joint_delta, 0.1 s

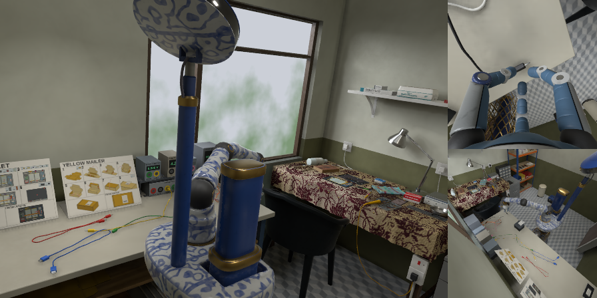R joints 48 72 -40 50 39 65 75, 342 -576 65, -1 -6 -100, -90 -43 3, 24, tips 0 -20 147, 17 10 146, -17 10 146. Torso joints 529. Base. Camera -876 666 818, 75 -61 -26, -61 -79 9

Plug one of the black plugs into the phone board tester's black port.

R501503501499501497500500t500500499i500500500m499500500
